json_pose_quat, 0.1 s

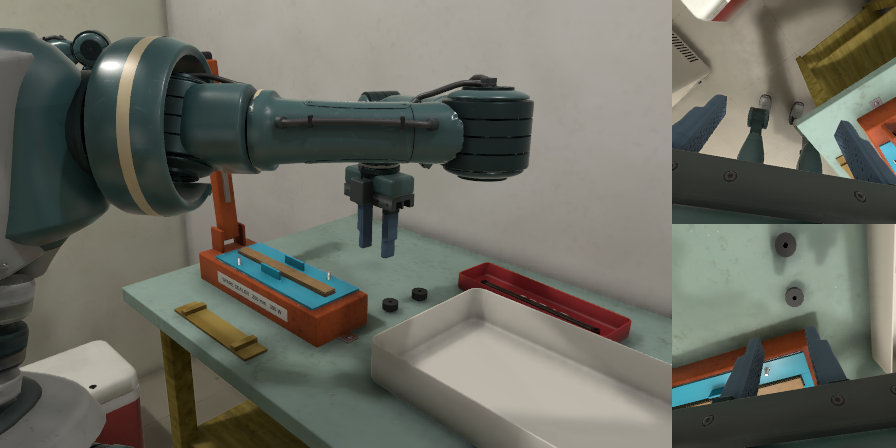R 335 -423 115, -1 0 -100, -71 -71 1, 42. L 473 87 192, 0 0 -100, 0 -100 0, 110. Base. Camera -517 -463 462, 93 11 -34, 12 -99 0
{"right": {"position": [0.335, -0.423, 0.115], "rotation": [0.001, 0.924, -0.383, -0.005], "gripper": 0.042}, "left": {"position": [0.473, 0.087, 0.192], "rotation": [0.000, -1.000, 0.000, 0.000], "gripper": 0.110}, "base": [0.000, 0.000, 0.000]}

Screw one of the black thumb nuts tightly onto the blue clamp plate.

{"right": {"position": [0.334, -0.439, 0.108], "rotation": [0.002, 0.950, -0.313, -0.005]}}
